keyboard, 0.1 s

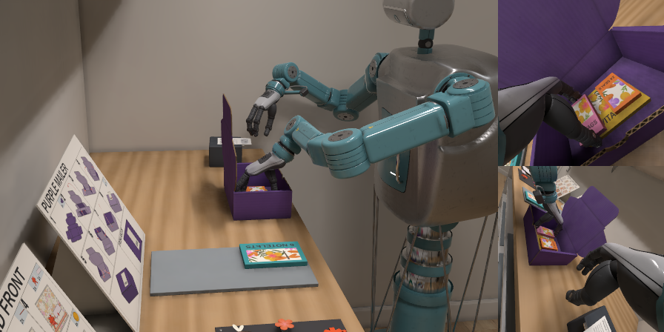R 47 484 1764, -13 98 -16, -62 -21 -75, 46, tips 15 16 124, 21 77 126, 4 77 125. L 36 597 1483, -2 100 0, 99 2 14, 81, tips 15 3 125, 21 -95 127, 4 -92 125. Base. Camera 627, 1 32 95, 100 -2 0

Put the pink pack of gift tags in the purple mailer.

L> x15 thumb 1 3 -1 middle 0 -2 0
